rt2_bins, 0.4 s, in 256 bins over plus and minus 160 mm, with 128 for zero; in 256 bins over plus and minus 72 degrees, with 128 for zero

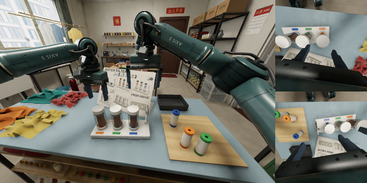R 476 -67 277, 0 0 -100, 0 100 0, 110. L 505 142 212, 0 -1 -100, 35 94 -1, 72. Base. Head -5 28. Camera 120 -8 432, 88 -8 -46, -9 -100 0

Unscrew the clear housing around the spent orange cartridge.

0 128 128 128 128 128 128 0 118 134 91 128 128 128 88 128 128 128 128 128
